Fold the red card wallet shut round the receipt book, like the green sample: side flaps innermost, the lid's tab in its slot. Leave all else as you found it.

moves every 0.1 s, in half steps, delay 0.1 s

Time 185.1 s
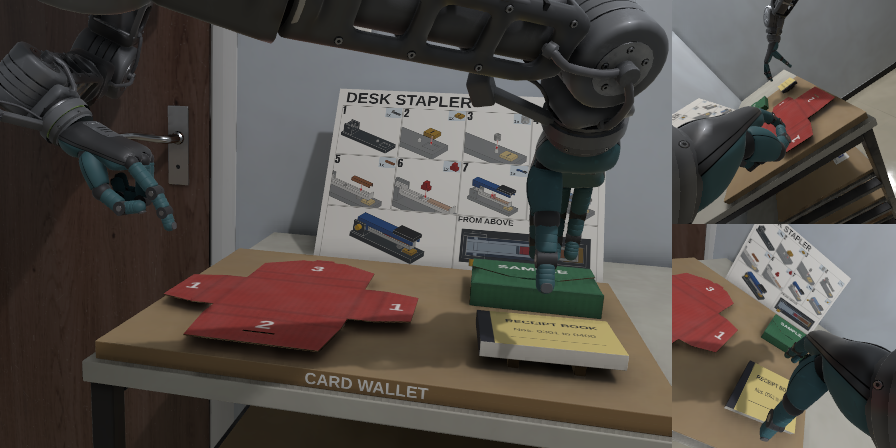C512 R549539403500600500523500597096t515488623i521606624m504606625r487607622e462474352 L437544450520598496404521521000t533422594i529390621m505460563r490462559e397494549

R506508506 L500500500
R503502503500496500500
hold
hold
R496514499
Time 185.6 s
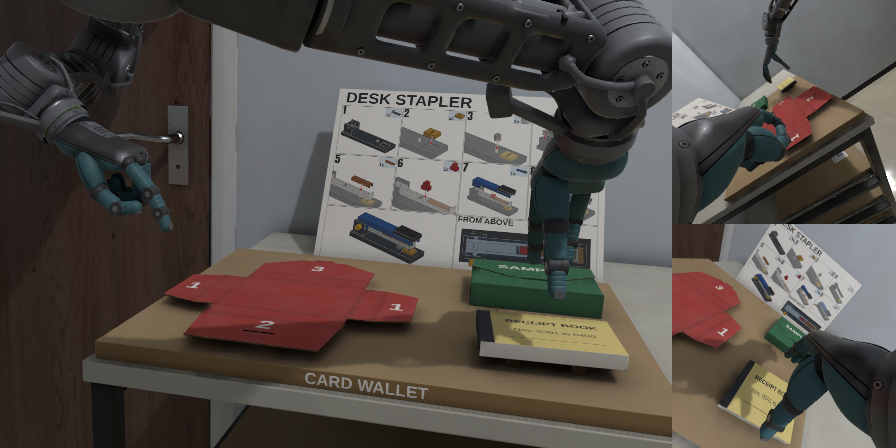C512 R550540404500600500516500599096t515488623i521606624m504606625r487607622e465474355 L437544450520598496404520521000t533422594i529390621m505460563r490462559e396494549

R494530498
R492550497
R494560498
R496556501
R498540499500502500500
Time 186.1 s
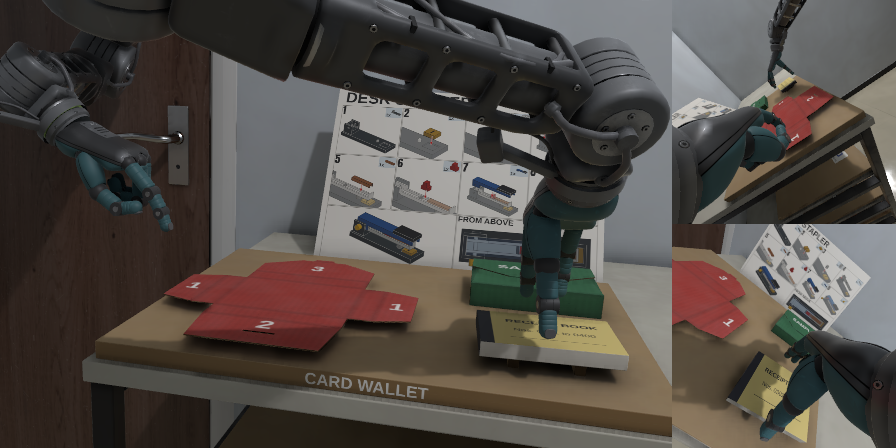C512 R548550403500600500516500599096t515488623i521606624m504606625r487607622e465477358 L437544450520598496404520521000t533422594i529390621m505460563r490462559e396494549

R500520500
hold
hold
hold
R500502500t500511501i500489501m500488500r500488500
R501506498
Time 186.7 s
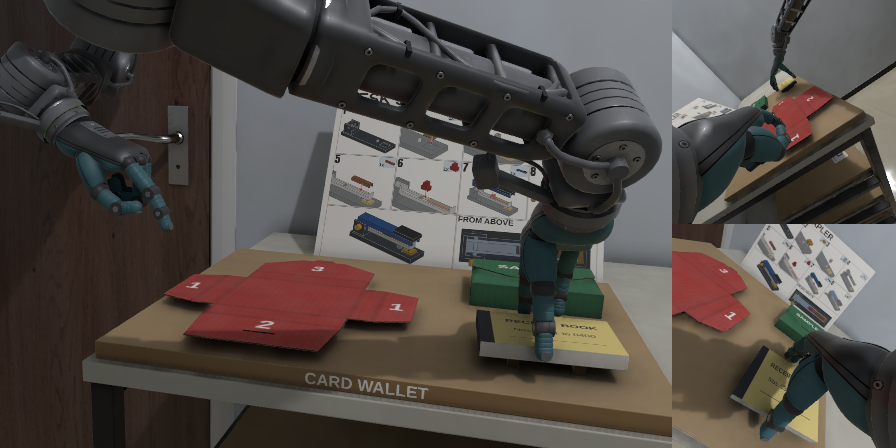C512 R548554404500600500517500599096t515488623i521605624m504606625r487606622e465479360 L437544450520598496404520521000t533422594i529390621m505460563r490462559e396494549

Rt500513501i500487501m500488500r500489500
R501506498t500503501i500500501m500502500r500500499
R498506499t500512502i500497501m500501500r500499500
R498508499t500521503i500492502m500498501r500497500
R497504501t500522502i500489501m500495500
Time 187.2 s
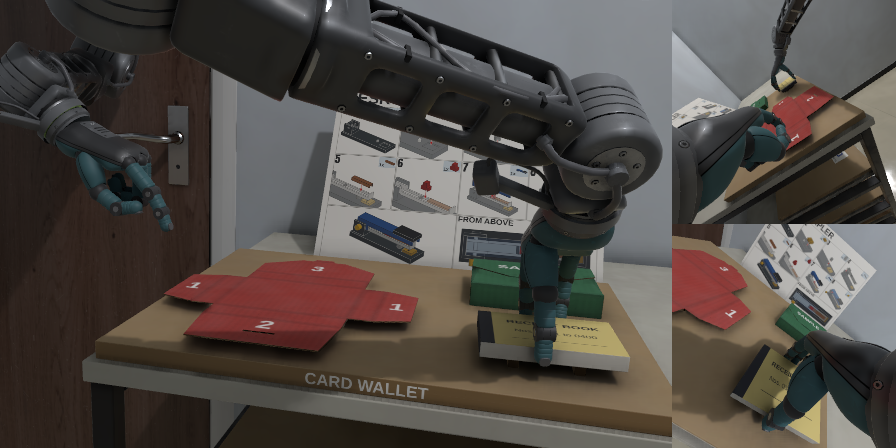C512 R548555403500600500517500598087t515496624i521598626m504598625r487598621e465479360 L437544450520598496404520521000t533422594i529390621m505460563r490462559e397494549

R499500502t500522501i500487501m500493500r500495501
R497490501t500521501
R495474503m500494500
R485456508
R467448516
R439462532500502500500e455488453
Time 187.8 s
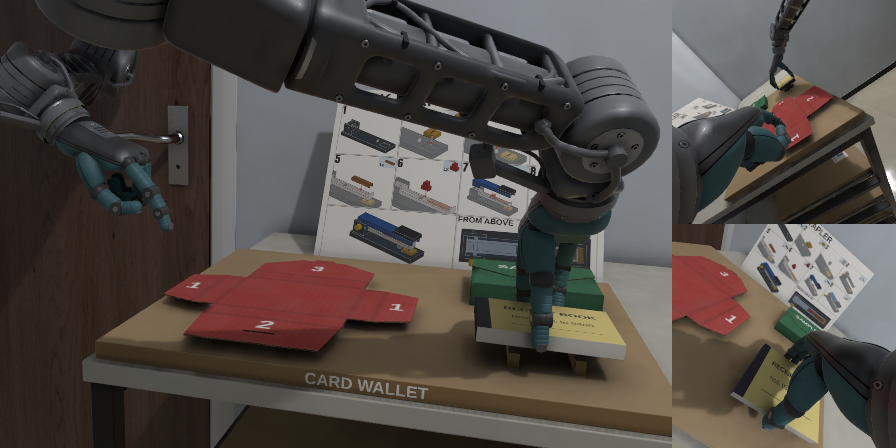C512 R547551404500600500517500599085t516497625i521597625m504597625r487597621e464478358 L437544450520598496404520521000t533422594i529390621m505460563r490462559e396494549

R416484543
R403498550
R401500551502502501500
R402500552
R401502551499502502500
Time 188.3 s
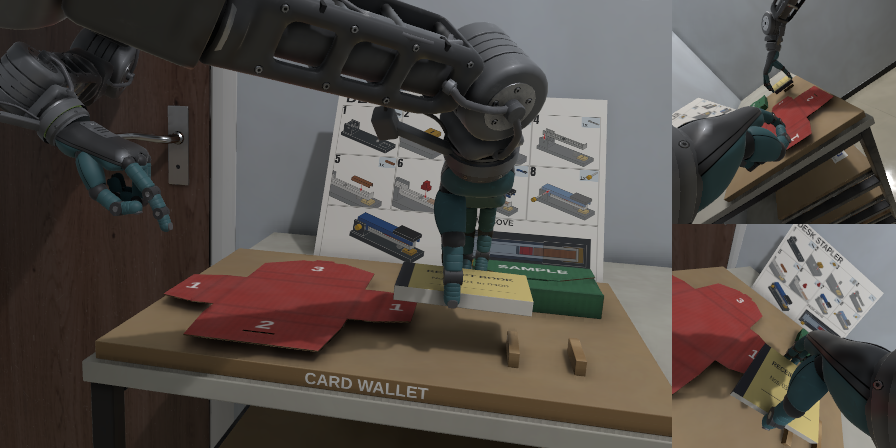C512 R527546414501600500519500598085t516497625i521597625m504597625r487597621e450476347 L437544450520598496404520521000t533422594i529390621m505460563r490462559e396494549

R402502552499502502500
R402500552
R402500552502502501500
R401502549t499521501r501496501
R411504546500502500500
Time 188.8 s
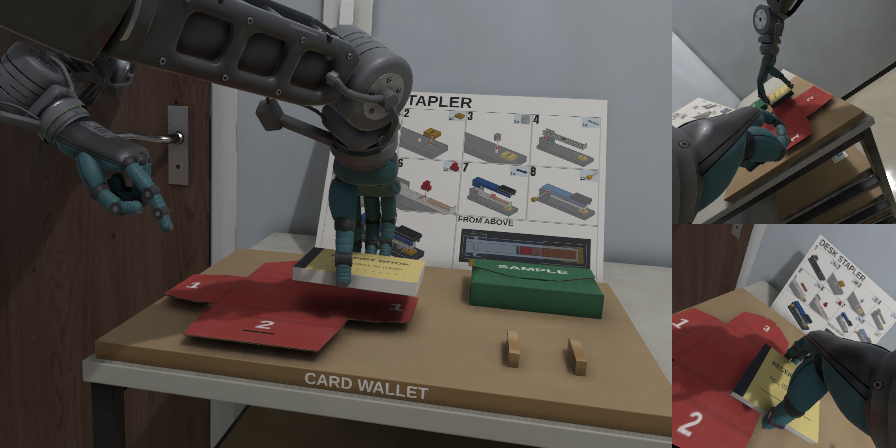C512 R502546427500600500521500598085t516497625i521597625m504597625r487597621e438475343 L437544450520598496404520521000t533422594i529390621m505460563r490462559e396494549

R428506539
R454514525
R477522511
R495516503
hold
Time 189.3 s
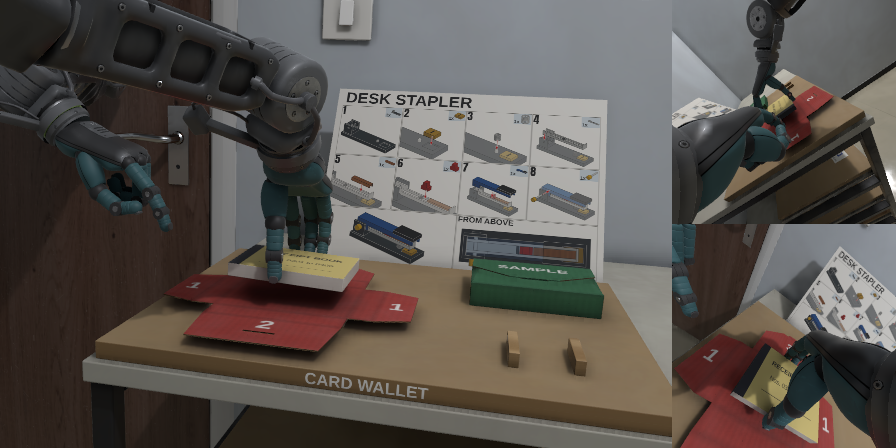C512 R486549436500600500522500598085t515497625i521597625m504597625r488597622e430477343 L437544450520598496404520521000t533422594i529390621m505460563r490462559e396494549

R500500500
hold
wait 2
R500510500 L500512500497502495500
R499520502 L501526503496502488500
R497526501 L503548505495500477500
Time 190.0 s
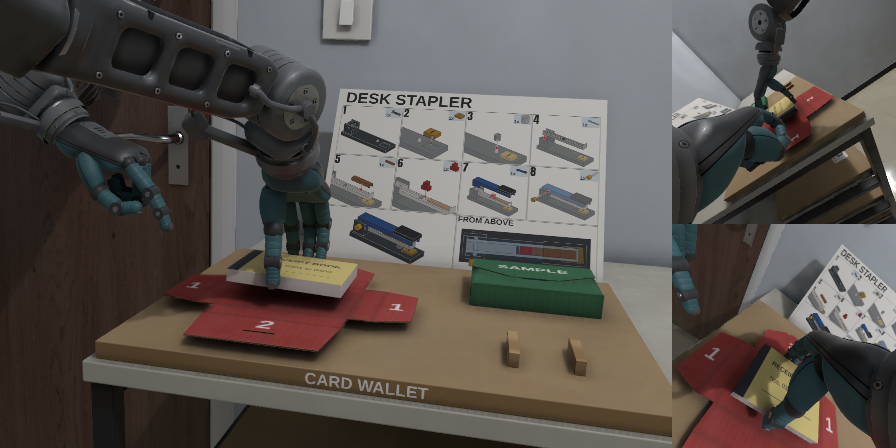C512 R485550435500600500522500598085t515497625i521597625m504597625r488597622e430477343 L437545450521598495405521521000t533422594i529390621m505460563r490462559e397494549

R499524502 L503564505493500470500
R499522497 L501574503492500468500
R500516500 L503574505492502468500
R500510500 L503564503495500477500
R501510498t499522501m500495500r500497500 L501550503498500489500
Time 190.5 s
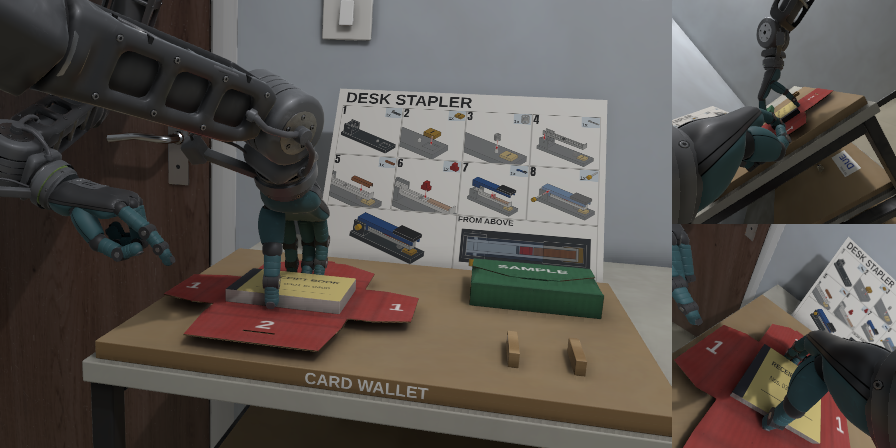C512 R485555436500600500522500598085t515496625i521596625m504597625r488597622e430479345 L439560451544589490413545519000t533422594i529390621m505460563r490462559e402497547

L502536501
L499528502
L500516500
hold
hold
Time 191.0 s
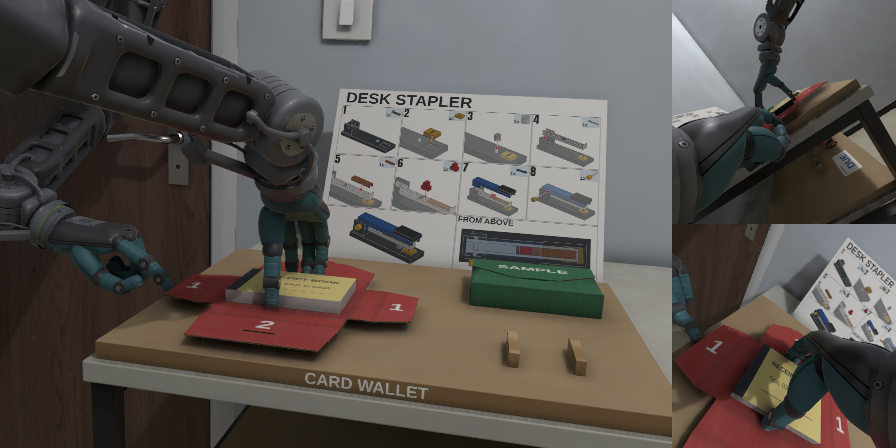C512 R485555436500600500521499598085t515496624i521596625m504597625r488597622e430479345 L439569451549586489416550519000t533422594i529388620m505460563r490462559e404498542

L502502501i500504502
hold
L504498501i500505502
L508494503
L514494503
L519496500i499504501
L518496498
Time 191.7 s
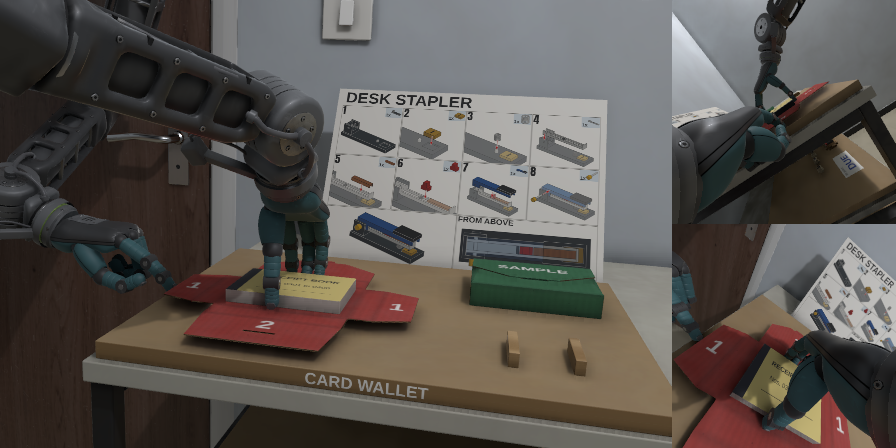C512 R485555436500600501522499598085t515496624i521596625m504597625r488597622e430479345 L441568451549586489416550519000t533422594i529391622m505460563r490462559e404498543

L516494497
L516488497
L518478498
L518470498i500498500
L520466496i501496499
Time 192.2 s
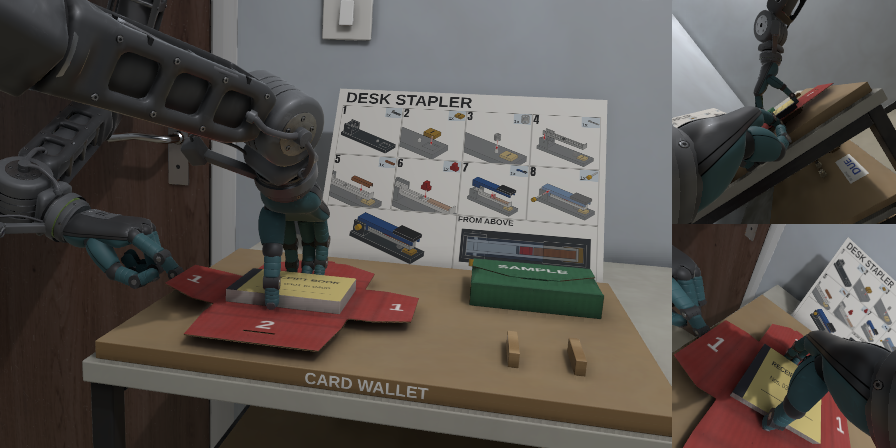C512 R485555436500600501522499598085t515496624i521596625m504597625r488597622e430479345 L445565450549587489415550519000t533422594i528395623m505460563r490462559e405499544

L529464495
L539464492i500497499e514502509
L543466491502500507500i500497499
L546468490504500514500
L547472491504500518500
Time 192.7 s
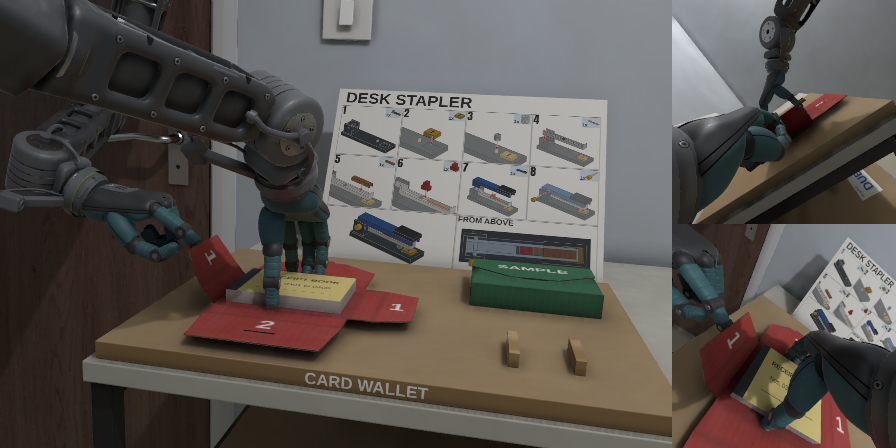C512 R485555436500600501522499598085t515496624i521596625m504597625r488597622e430479345 L452557449547587489415549519000t533422594i529391622m505460563r490462559e407499546

L550480489504500520500i500498499
L550490489506500521500
L548500489506500521500i500498499
L539510492504500518500
L529518495504500518500
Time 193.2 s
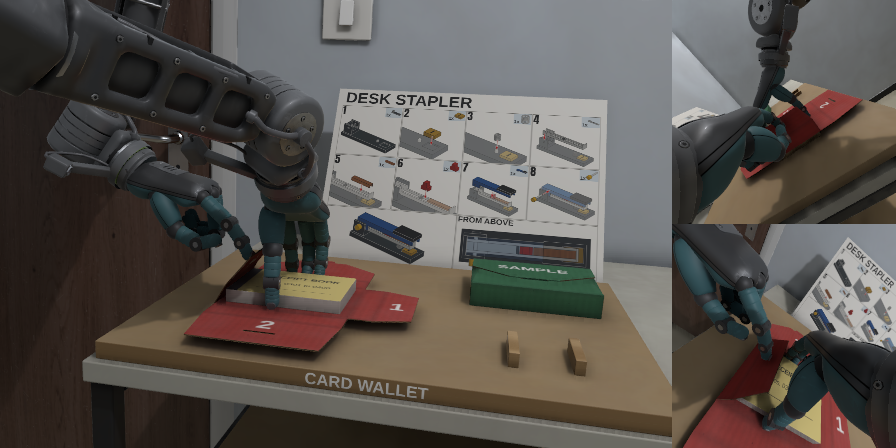C512 R485555436500600501522499598085t515496624i521596625m504597625r488597622e430479345 L464553446531595493408532521000t533422594i529390621m505460563r490462559e409500544

L513522498504500514500
L504520499502498511500
L489512502i500501500
L479508506501500503500e498500506
L472506509
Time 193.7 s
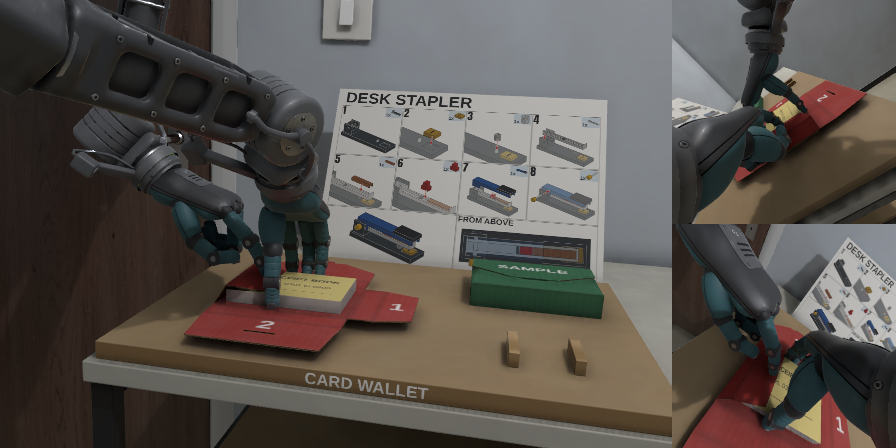C512 R485555436500600500522499598085t515496624i521596625m504597625r488597622e430479345 L467556445521598495405522521000t533422594i529386619m505460563r490462559e410500541

L470504509i501504502
L468504508i500506503
Rt500522502i499489502m501495501 L472504508i500507503
L485496506i500509504
L497490503i500509504
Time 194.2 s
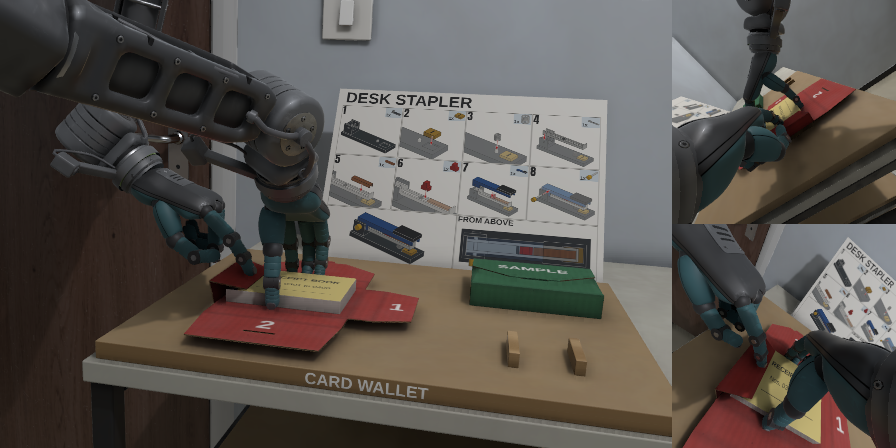C512 R485555436500600501522499598085t515496624i521596626m504597625r488597622e430479345 L460557447521598495405522521000t533422594i529383618m505460563r490462559e408500544

L506484500i500509504
L509480499i499509503
L502474501
L491472503i499504501
L484474503
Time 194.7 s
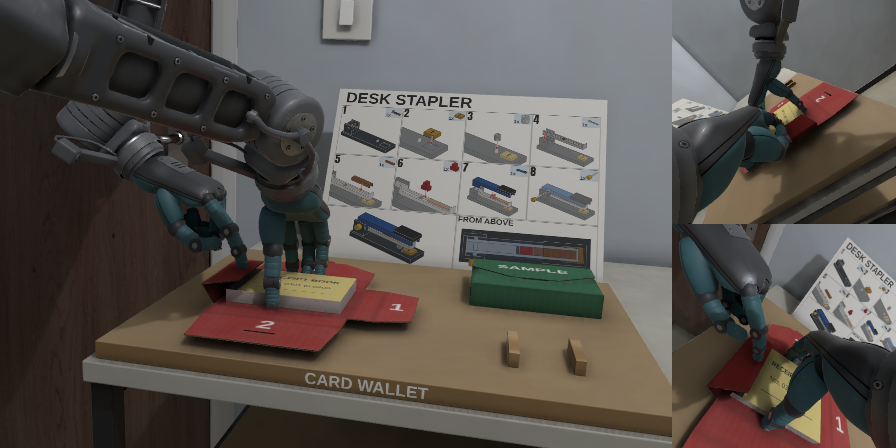C512 R485555436500600501522499598085t515496625i521597626m505597625r488597622e430479345 L461552447521598495405521521000t533422594i529396623m505460563r490462559e408499544

L487478502i500496499
L491478503i500494498
L492480504
L495488503i500497499
hold
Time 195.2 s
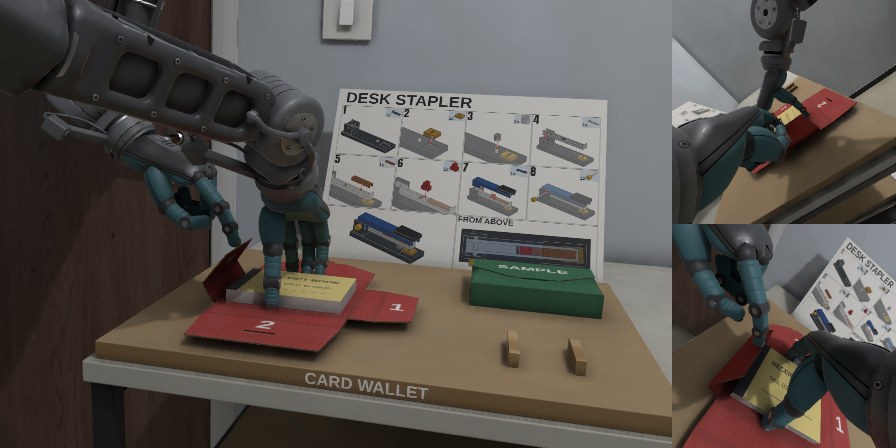C512 R485555436500600501522499598085t515496625i521597626m505597625r488597622e430479345 L458546447520598495405521522000t533422594i528392622m505460563r490462559e405498545

hold
R500504500t500518501i499491501m500496500r499497501
R500500500500500500500t500507501i500496500m500498500r500499500
Rt500499500i500501500m500501500r500501500
R503496499t500497500i500503500m500503500r500503500
R502484501t500496500i500502501m500505500r500505500
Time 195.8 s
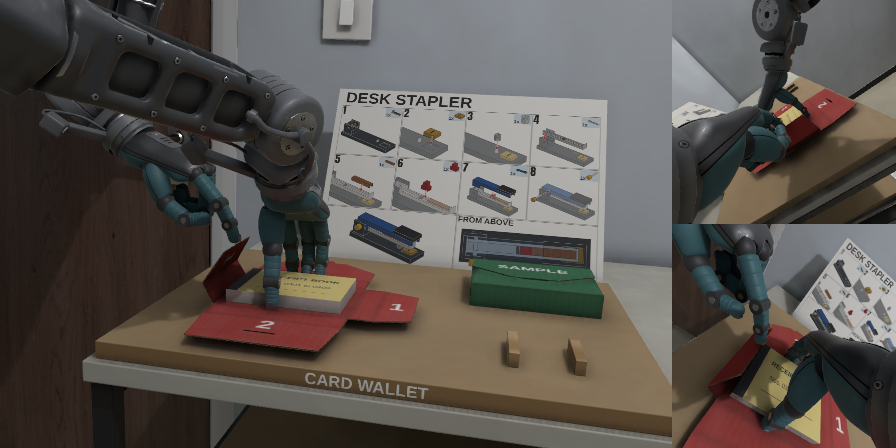C512 R485555436500600501521499598087t515495624i521597625m504598625r488597622e430479345 L458546447520598495405521522000t533422594i529391621m505460563r490462559e405498545

R500470500t500494499i500506499m500508500r500509500
R500464500i500505499r500507500
R501466498i500504499
R500476500i500502499
hold
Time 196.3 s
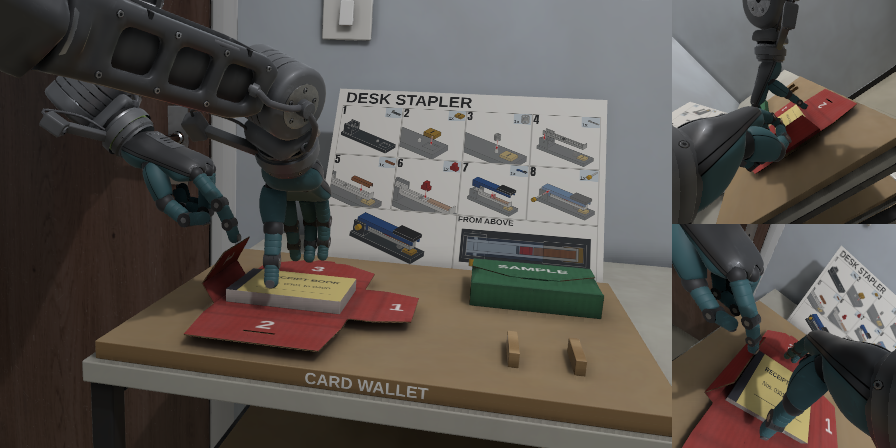C512 R486549436500600500522499598096t515488623i521604625m504606625r488607622e430477343 L458546447520598495405521522000t533422594i529391621m505460563r490462559e405498545

L500500500
hold
hold
Ri499504499m500493500r500498500
Ri497505498m500467494r500479501
Ri496504498m501444473r501447487
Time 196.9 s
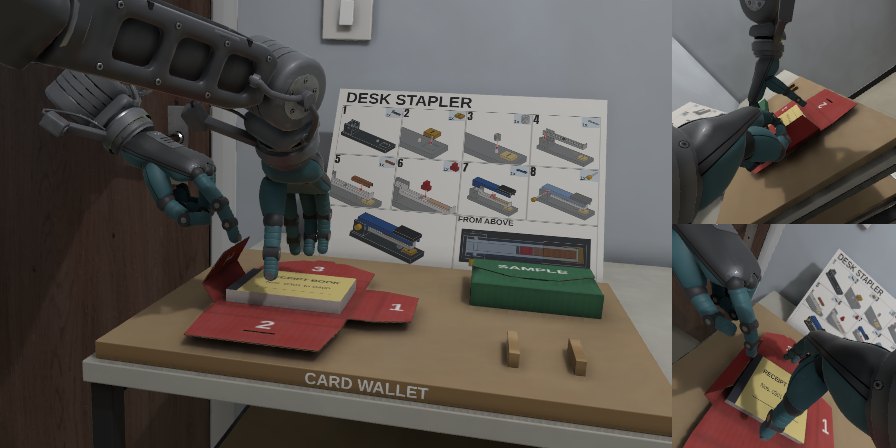C512 R485547436500600501522499598096t515488623i520603625m504602625r488605622e430476342 L458546447520598495405521522000t533422594i529391621m505460563r490462559e405498545

Ri496501499m501449457r502437457
Ri497500500m504472460r501458447
Ri498500500m502492475r502485461
Rr501499483
Rm500499495r501500494
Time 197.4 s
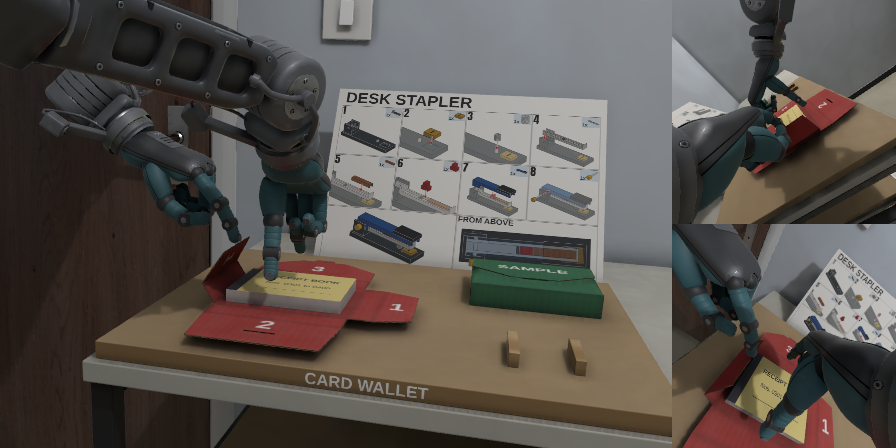C512 R485547436500600501522499598072t515488623i515606624m506544577r490540570e430476342 L458546447520598495405521522000t533422594i529391621m505460563r490462559e405498545

R501500503t500505501i500495501
R505498510497500503500t500511501i500488501
R511496523496500507500t500513501i500488501
R524490542492500512500t500513500i500491499
R531486557490500516500t500512500i500491499 L504500501
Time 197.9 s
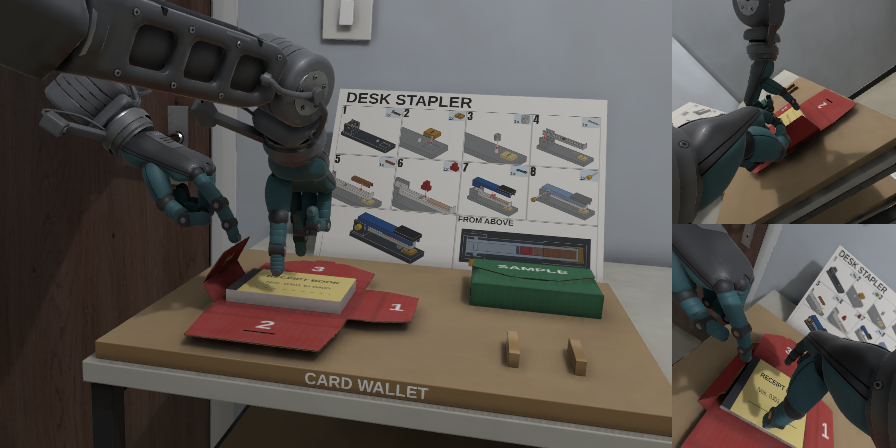C512 R487547439497600498522502598053t516500624i515592626m506543574r490540566e432478344 L458546447520598495405521522000t533422594i529391621m505460563r490462559e405498545

R535486567488498517500t500513500i500488500 L517502506
R532490568488498517500t500513500i500487500 L532504511499500502500
R526496568489498515500t500511500i500488500 L552510515501500503500e531508508
R520502566490500511500t500509500i500488500 L566516516501500503500
R514508564490498509500t500508500i500495500 L567528508
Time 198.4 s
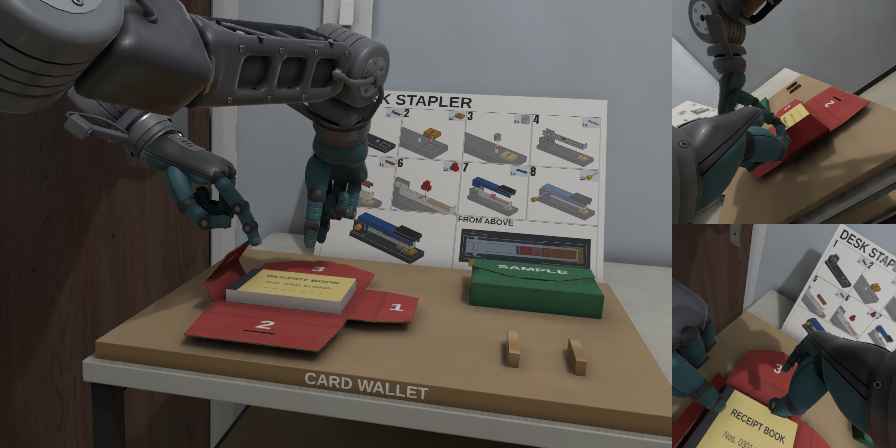C512 R494545455483598488519515597026t516518624i515575625m506543574r490540566e447489362 L465547450519598496404520522000t533422594i529391621m505460563r490462559e408499546

R511512563493498508500t500502500i500496500 L553540499
R508514564493498508500t500503500i500498500 L532544494
R507514561493500508500t500501500i500497500 L514542496
R508510551494500504500t500508498i501491498m500500498r500501498 L498536499
R505508535497500503500t500503499i500497499m500501500r500500499 L491530503
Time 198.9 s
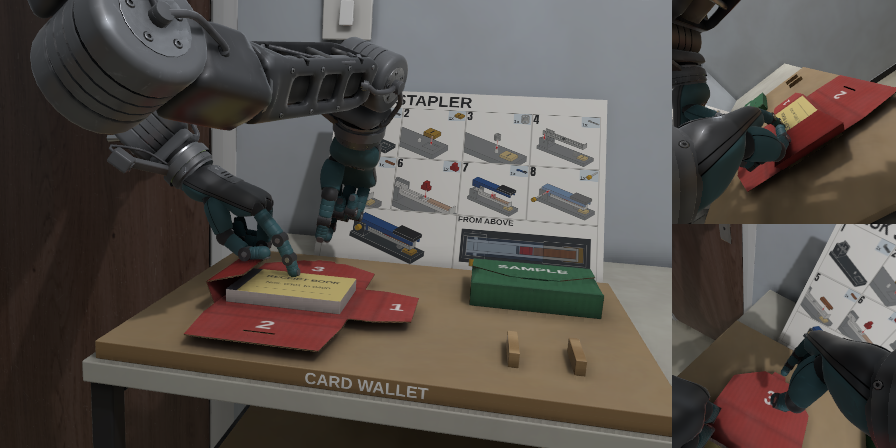C512 R496547471476595481517523596017t515524624i515569625m506543574r490540566e457494379 L475556449519598496404520521000t533421594i529389621m505460563r490462559e414501544

R502504518497500501500t500509498i500492498m500500498r500500498 L491526503501500503500
Rt500497501i499504501m500500501r500500501 Lt500501501i501504502
Rm500500501 Li501505502
R501500498 Li501507503
R500502500 Li501508503
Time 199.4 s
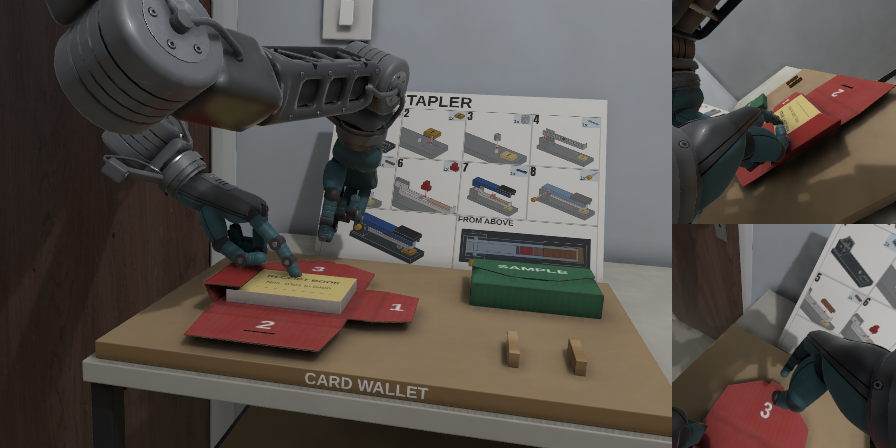C512 R497548474475595480516525595015t515525624i515567625m506544574r490540566e460494385 L474558450522597494405523521000t533421594i529383618m505460563r490462559e414501545

R503512499497500501500 Lt499502501
R503526499495498503500i500501500 Li501509504
R502538501489498502500 Li501510504
R501542503484498503500 Lt500501502i501511505
R503534505480496504500 Li501512505
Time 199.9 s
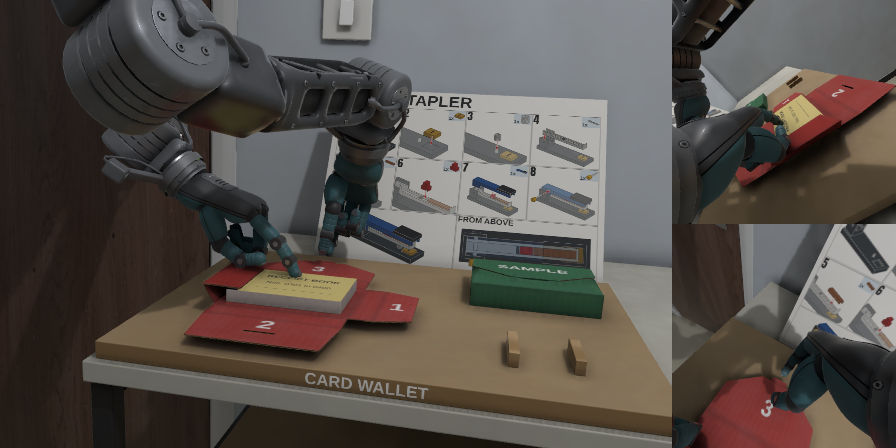C512 R497554474474593474515530594016t515525624i515568625m506544574r490540566e460495387 L474558449522597494405523521000t532423594i529384618m505460563r490462559e414501545

R503522503480496504500 Li501512505
R501510503486498504500 Li501514505
Li501514506
Ri499504501 Lt500499500i500515506
Li500516506
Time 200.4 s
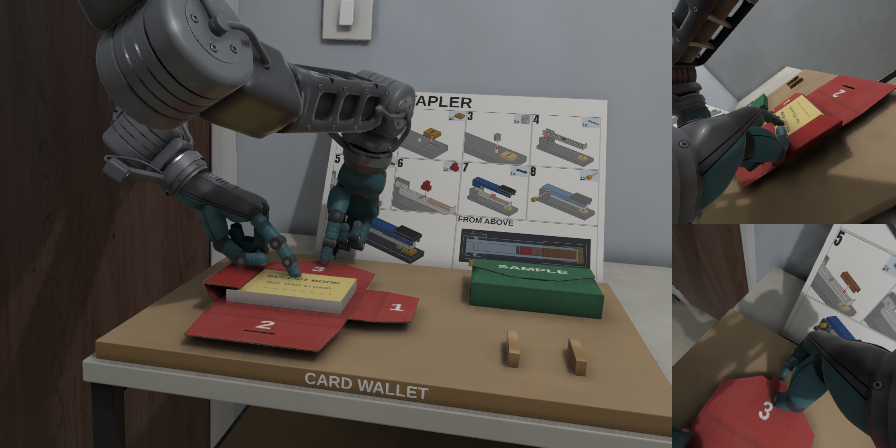C512 R497557475472589464512541590015t515525624i516566624m506544574r490540566e464494394 L475558450522597494405523521000t532423595i530386620m505460563r490462559e414501545

Ri499505502 Li500518506
R496500488503500499500i498506502
R494494481508502496500 Lt500500499i499518506
R493496477507502498500i498506501 Li499518505
R494498479502500501500 Li499518505
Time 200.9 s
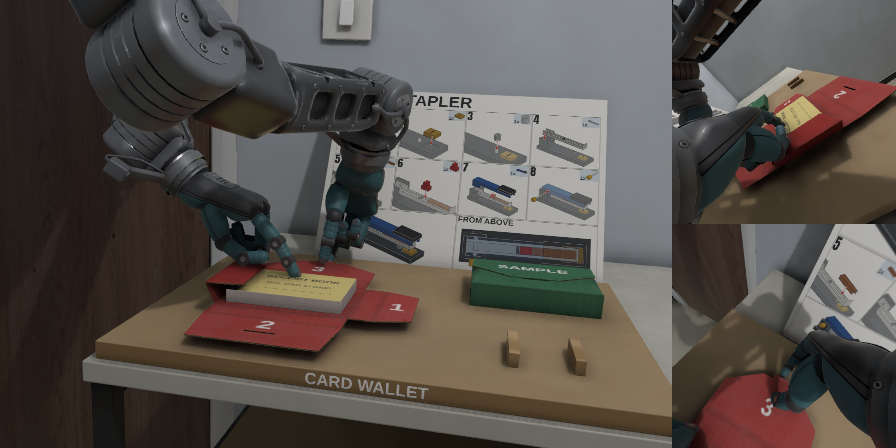C512 R497556473473590467513537592017t515525624i515570626m506544574r490540566e463494391 L475557449523597493405524520000t532421594i529388621m505460563r490462559e414501545

R497500484 Lt500501500
R495502484502500501500
R494504485511504498500i500499499 Li499518505
R494506487523506493500 Lt501501501
R493506489528506492500i501498499
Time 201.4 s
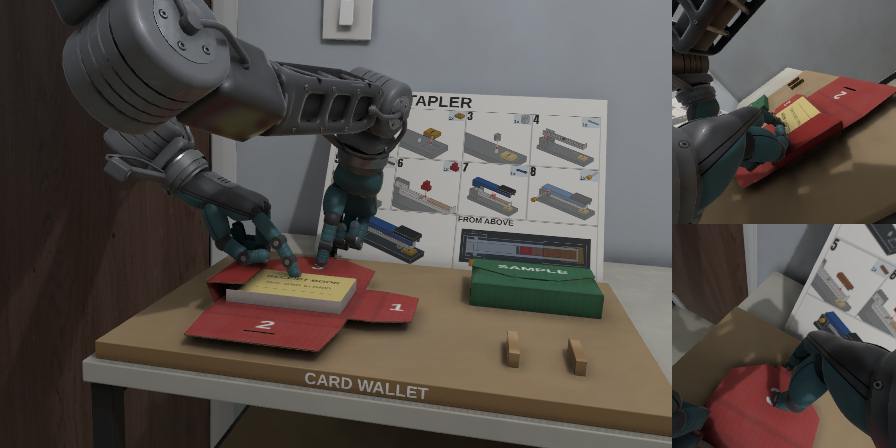C512 R496557470473592472515532594018t515524624i514572626m506544574r490540566e460494386 L475557449523597493405524520000t532422593i529389621m505460563r490462559e414501545

R495506490527506494500 Lt501501502
R496506492522504497500t500505499i501493499 Li499518505
R496506494516504497500t501510498i502487498m500500497r500500497 Li499519505
R496504494511502498500t502517496i503480495 Lt500501501
R494502492507502498500t502518495i503479494m500500497r500500497
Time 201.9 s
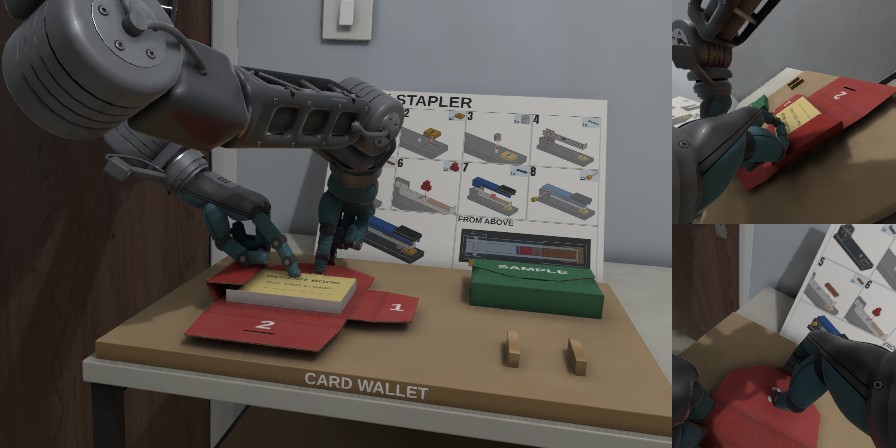C512 R496557469477597491520513597017t515526624i515571626m506544573r490541564e453495378 L475557449523597493405524520000t533422595i529389621m505460563r490462559e414501545

R493502489t501513496i502482495m500500497r500500497
R492504485t499504499i501487497m500500497 Lt499500500
R493506483495498503500t499497501i501490498m500500497r500500497 Li498519504
R494506481486496504500t499493503i501493499m500500497r500500497
R494504485482496504500t499492503i501494499m500500497
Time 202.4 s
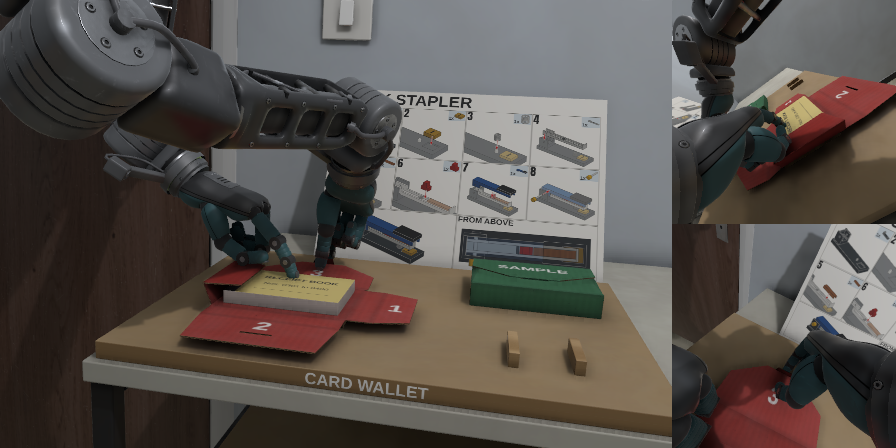C512 R496557468477597492520513597004t516538621i515571625m506544568r490541560e451495376 L475557449523597493405524521000t533422595i531390621m505460563r490462559e414501545

R495504484482496504500t499492502i501493499r500501499 Li496519505
R495504484486498504500t499493501i501493499m500500501r500501501 Li495520505
R495504484489498502500t499494501i501494499m500500502r500501502
R494496485502500501500m500500503r500500503 Li495520505
R494484487516504497500t500501500i501491499 Li495520505
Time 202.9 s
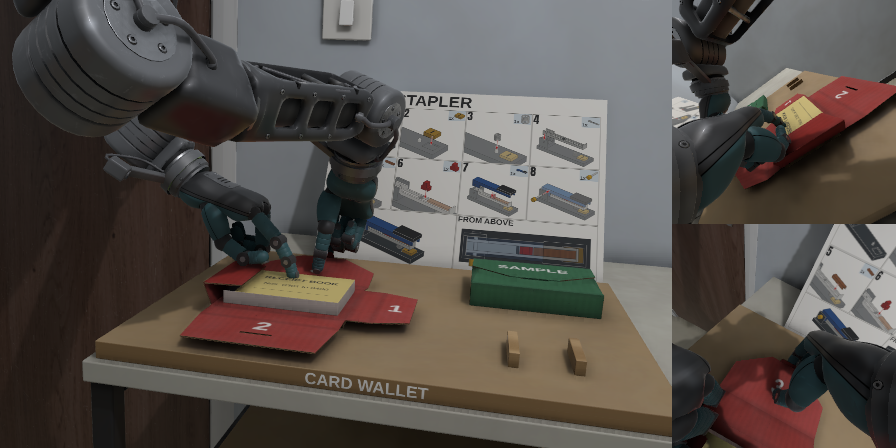C512 R495557465475595481517523596015t515528624i515572625m506544568r490542560e454494377 L475557449523597493405524521000t532422595i531390621m505460563r490462559e414501545

R496476494520504496500t500506499i501487498m500501500r499500500 Li494520505
R499474508514502496500t501511498i502484497m500500497r500500497 Lt500500499i494521505
R502472520511502498500t501508498i501489497
R502470526511502499500t500505499i500497500m500500497r500501497 Li496521506
R502480520t500502500m500501498 Lt501500500
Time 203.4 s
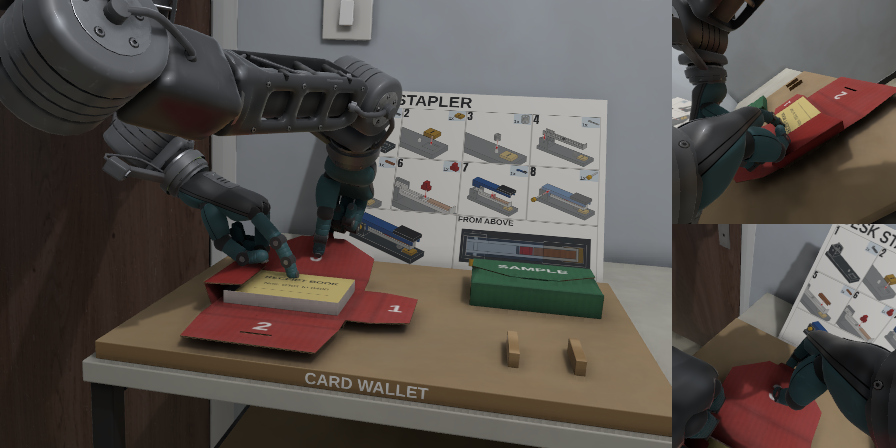C512 R495551466478597493520511597004t516532623i516560623m507544566r490541559e451494373 L475557448523597493405524521000t532422594i529390621m505460563r490462559e414501545

R501490511504500499500t499499501i499502501m500501500 Lt501500501
Rt499491502i499507501m500499507r500498506
Ri499508501m500499507r500499507
Ri499508501 Li496520505
Rm500500502r500500504
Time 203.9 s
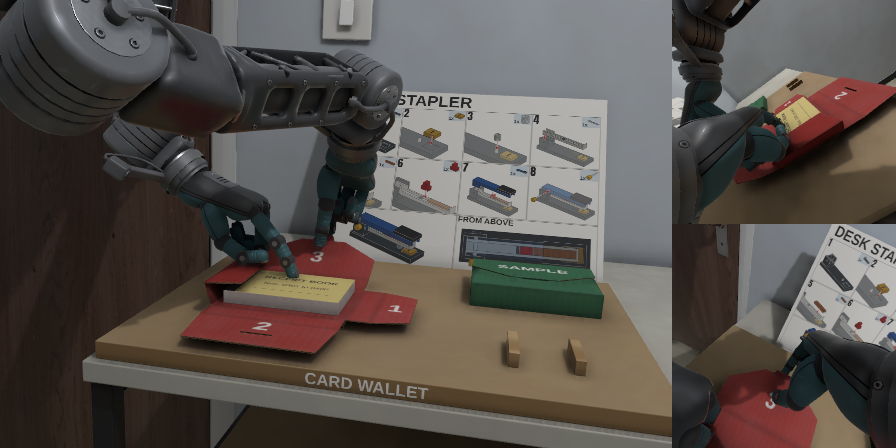C512 R496549468478597496520509598015t515526625i515570626m507544571r490541564e451494374 L475557449523597493405524521000t533422594i529390622m505460563r490462559e414501545

Ri500499500m500500502
R497500503m500500502
Rm499500502
Ri500498500
Ri500498500m500500501 Lt499501501
hold
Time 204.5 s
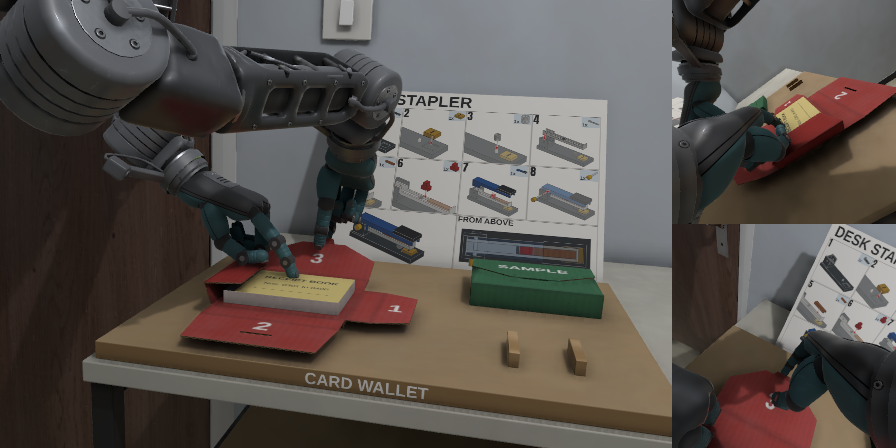C512 R495549468478597496520509598016t515525625i515570626m506543573r490541566e451494374 L475557449523597493405524521000t533422594i529390622m505460563r490462559e414501545

R497502503497500501500i500497499 Li496520504
R499500510493498502500
R501500517486496504500
R502504524477494505500
R502514524475494504500i500501500
